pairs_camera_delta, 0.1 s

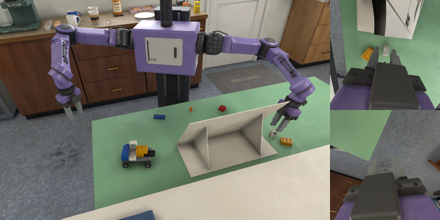R -418 18 1029, 3 79 61, -57 52 -64, 41. L 528 76 1040, -23 81 54, -25 -59 77, 34. Base. Camera 787, -3 -79 -62

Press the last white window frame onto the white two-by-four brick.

R: position x=+0 y=+0 z=+0 | L: position x=+1 y=+5 z=+9 rotation rx=+0.0 ry=-0.2 rz=-0.2 | base forward=+0 left=+0 turn_left=+0.0
